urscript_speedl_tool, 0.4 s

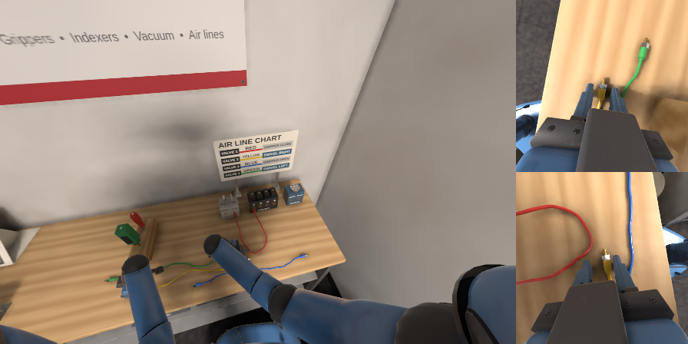R -63 847 309, 47 88 11, 23 0 -97, 41. L -530 845 181, -47 87 -12, -26 0 97, 32. Base. Camera 1747, 0 69 72, 100 0 0

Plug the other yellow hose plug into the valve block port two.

speedl(in_tool([-0.003, -0.001, 0.007, 0.00, 0.00, 0.00]), a=5) # right
rq_move(144) # right
speedl(in_tool([-0.004, 0.000, 0.006, 0.00, 0.00, 0.00]), a=5) # left
rq_move(168) # left
set_base([0.000, 0.000, 0.000])
